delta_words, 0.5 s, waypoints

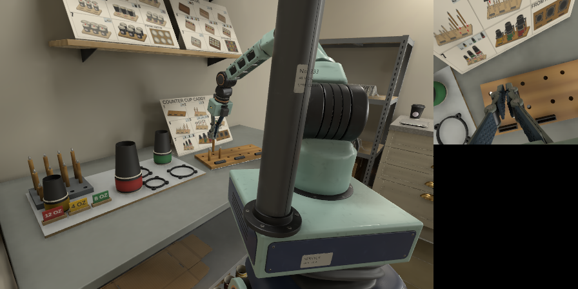R -3 324 1086, -17 95 26, 84 0 55, 5. Camera 445, 1 33 95, 100 -4 0

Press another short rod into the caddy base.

R down 31 tipaway 0 close 5
